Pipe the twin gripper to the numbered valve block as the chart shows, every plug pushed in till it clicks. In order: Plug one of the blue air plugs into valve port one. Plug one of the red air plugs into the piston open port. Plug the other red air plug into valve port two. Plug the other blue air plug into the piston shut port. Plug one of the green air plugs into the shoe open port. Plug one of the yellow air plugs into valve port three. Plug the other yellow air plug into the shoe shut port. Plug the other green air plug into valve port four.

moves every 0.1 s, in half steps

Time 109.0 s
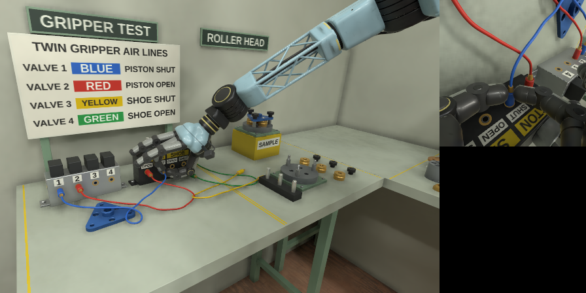C519 R468585426433572482440433456005t500482659i530594676m500511661r470594677e604468411

hold
R501498498
R504498497
hold
hold
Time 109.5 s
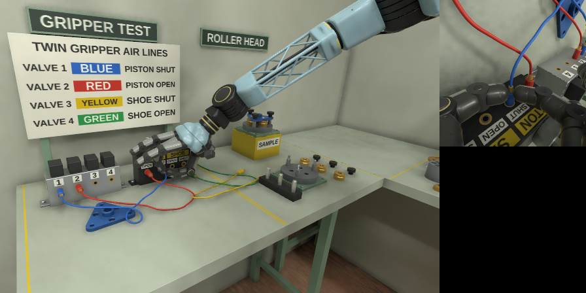C519 R468585426433572482440433456005t500482659i530594676m500511661r470594677e604468411

R502500496
hold
Rt500512493m500482488
Rt500504498m500493497
R501500498t500499500m500500501
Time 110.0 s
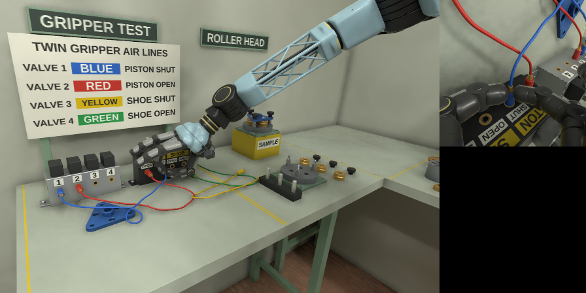C519 R468585426433572482440433456005t500482659i530594676m500511661r470594677e604468411

Rm500501500
Rt500499500
R501500498t500498500m500502500
R505498496i500502499m500502500r500502499
R516490490t500495500i500504498m500506500r500504498
